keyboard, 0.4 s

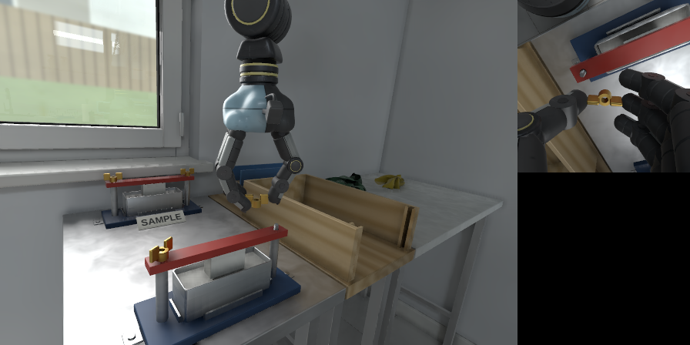R 7 129 430, 6 100 4, -98 6 -17, 38, tips 0 -31 176, 30 25 178, 0 31 179, -30 25 178. Camera 1147, 2 21 98, 100 -7 0

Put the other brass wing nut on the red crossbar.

> d33 f2 s10 e6 x15 thumb 0 4 -1 index 0 -2 -1 middle 0 -1 -1 ring 0 -1 -1
